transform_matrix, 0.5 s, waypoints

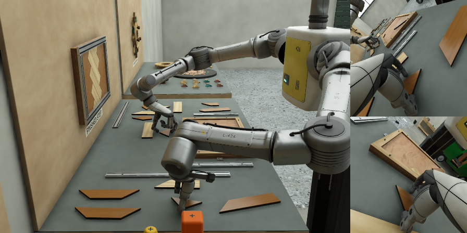R 614 -240 9, 3 10 -99, -98 22 -1, 32, tips 14 17 124, 16 84 125, 7 47 80, -11 44 71. L 574 353 8, 10 -3 -99, 28 96 0, 33, tips 14 -17 124, 16 -84 125, 7 -47 80, -11 -43 71. Base. Camera 651 1210 579, -6 -94 -32, -100 7 -2
right matrix: -0.214 -0.976 0.029 0.614 -0.972 0.216 0.097 -0.240 -0.101 -0.007 -0.995 0.009; gripper: 0.032; thumb: 0.014 0.017 0.124; index: 0.016 0.084 0.125; middle: 0.007 0.047 0.080; ring: -0.011 0.044 0.071
left matrix: -0.956 0.276 0.105 0.574 0.274 0.961 -0.026 0.353 -0.108 0.004 -0.994 0.008; gripper: 0.033; thumb: 0.014 -0.017 0.124; index: 0.016 -0.084 0.125; middle: 0.007 -0.047 0.080; ring: -0.011 -0.043 0.071
base: 0.000 0.000 0.000

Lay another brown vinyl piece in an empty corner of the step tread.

right matrix: -0.215 -0.976 0.023 0.614 -0.971 0.216 0.100 -0.241 -0.102 0.000 -0.995 0.007; gripper: 0.023; thumb: 0.015 0.021 0.122; index: 0.017 0.077 0.124
left matrix: -0.956 0.278 0.096 0.574 0.277 0.960 -0.032 0.353 -0.101 -0.004 -0.995 0.008; gripper: 0.024; thumb: 0.015 -0.022 0.122; index: 0.017 -0.076 0.123; ring: -0.011 -0.043 0.070
